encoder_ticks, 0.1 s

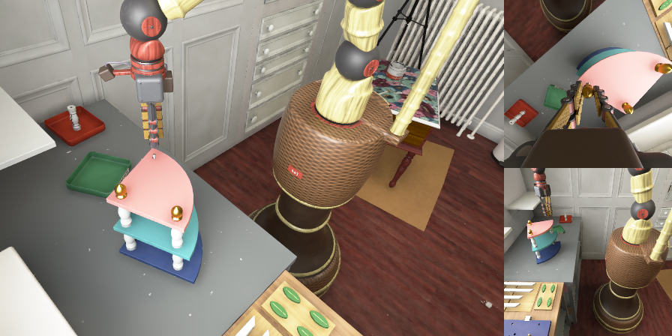R joints 16 18 24 79 0 59 -164, 637 -175 1076, 0 1 -100, 54 84 0, 22. Torso joints 248. Base. Camera 997 371 1628, -59 -41 -70, -67 73 14
2233,2250,2324,2941,2052,2723,187,22,248,0,0,2048

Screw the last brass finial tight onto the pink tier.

2236,2256,2331,2943,2054,2705,160,0,248,0,0,2048
